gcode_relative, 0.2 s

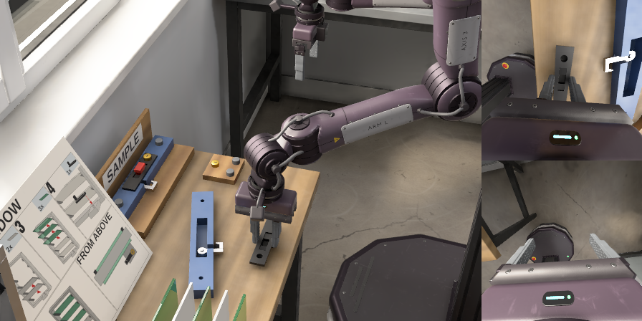R 412 -164 111, 0 0 -100, 0 -100 0, 110. L 330 374 24, 0 0 -100, 100 7 0, 29. Base. Camera -11 1339 1027, 29 -73 -62, -93 -36 -2

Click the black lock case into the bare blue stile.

T2 G91 G1 X2.5 Y0.9 Z13.8 A0.2 B0.5 C-2.9 S0.4
